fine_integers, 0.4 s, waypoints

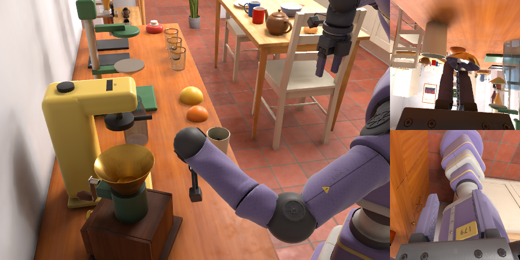R 242 -100 259, 0 0 -100, -50 -87 0, 41. L 419 240 124, 33 -61 -72, 88 47 0, 4. Camera 55 779 665, 46 -67 -59, -82 -57 0
24177,-10007,25915,30353,-8102,-51,4100,41884,24039,12442,12503,20894,-5042,450

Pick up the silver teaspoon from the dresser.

24181,-9998,25915,30357,-8088,-18,4100,33477,29199,9442,15139,19485,-6097,43
